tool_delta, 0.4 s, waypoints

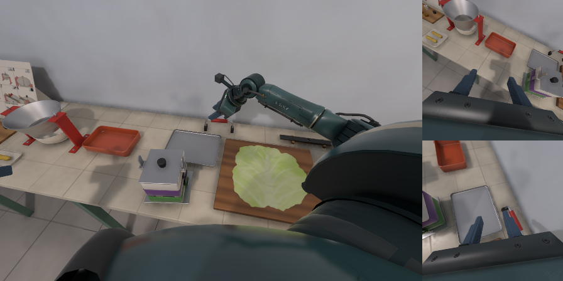R 11 428 555, -55 76 36, 32 -20 93, 44. L -466 303 192, -9 71 70, 99 1 12, 68. Base. Head -29 47. Camera 613, 0 73 68, 100 0 0

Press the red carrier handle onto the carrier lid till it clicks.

R432576557487484465500 L500500500 B500500500
